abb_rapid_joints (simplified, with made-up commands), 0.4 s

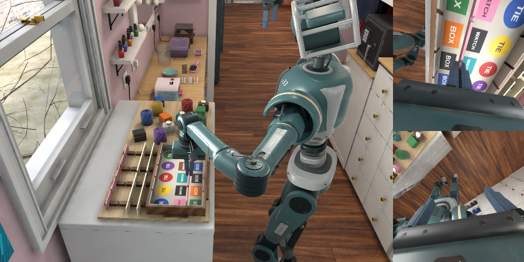R joints 169 45 -121 95 -35 115 -132, 290 -249 427, 1 0 -100, -1 -100 0, 110. L joints 60 90 -60 123 -90 90 -32, 335 393 60, 1 0 -100, 91 42 1, 3. Torso joints 490. Base. Camera -104 1172 843, 39 -73 -56, -89 -47 0
T_ROB_R: MoveAbsJ [169.2,45.0,-121.0,95.4,-35.4,115.4,-131.7], v10, fine, tool0;
T_ROB_R: g_MoveTo 110.0;
T_ROB_L: MoveAbsJ [60.2,90.1,-59.7,122.9,-89.8,89.9,-32.3], v10, fine, tool0;
T_ROB_L: g_MoveTo 3.1;
Set_torso [490.5];
Set_base [0.0,0.0,0.0];

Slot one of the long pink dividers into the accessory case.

T_ROB_L: MoveAbsJ [57.8,90.0,-61.7,122.8,-92.3,86.2,-32.3], v60, fine, tool0;
T_ROB_L: g_MoveTo 0.0;
Set_base [-0.1,0.0,0.0];
